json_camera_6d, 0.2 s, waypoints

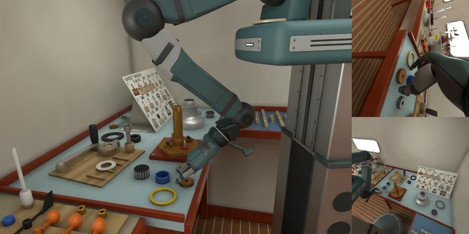R 32 173 706, -41 67 62, -66 25 -71, 38, tips 16 11 124, 15 83 125, 6 44 74. Base. Camera 408, -4 -95 -30
{"arm": {"position": [0.032, 0.173, 0.706], "rotation": [0.630, 0.698, -0.342, -0.662, 0.252, -0.706], "gripper": 0.038, "thumb": [0.016, 0.011, 0.124], "index": [0.015, 0.083, 0.125], "middle": [0.006, 0.044, 0.074]}, "base": [0.000, 0.000, 0.000]}

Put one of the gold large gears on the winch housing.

{"arm": {"position": [0.033, 0.186, 0.710], "rotation": [0.629, 0.698, -0.342, -0.664, 0.252, -0.704], "gripper": 0.038, "thumb": [0.016, 0.011, 0.124], "index": [0.015, 0.083, 0.125], "middle": [0.007, 0.044, 0.074]}, "base": [0.000, 0.000, 0.000]}
